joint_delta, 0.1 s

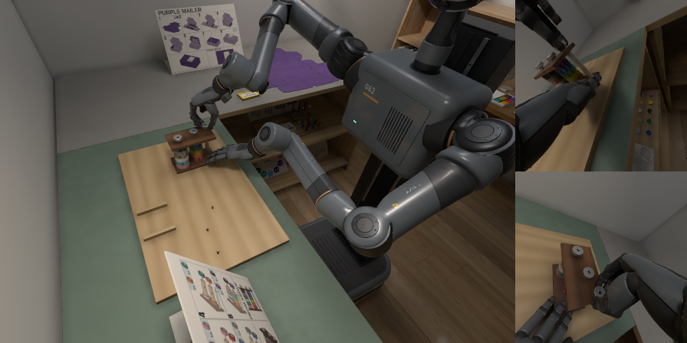R joints 98 99 -108 136 56 -74 104, 518 -326 141, 0 0 -100, 77 -64 0, 17, tips 17 29 123, 25 63 124, 6 63 124, -14 43 57. L joints 58 14 -78 101 25 -65 56, 446 -219 5, 4 -4 -100, -69 72 -6, 28, tips 58 -103 74, 33 -143 96, 6 -153 101, -22 -144 97. Torso joints 574. Base. Camera 707 388 660, -34 -62 -71, -90 44 5

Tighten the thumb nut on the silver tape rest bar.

R536391499436624336750485t501510497i500495499m500497499r500500500 L508491502481540487486485t500500500i500499500m499517515r500500500 T499 B500500500
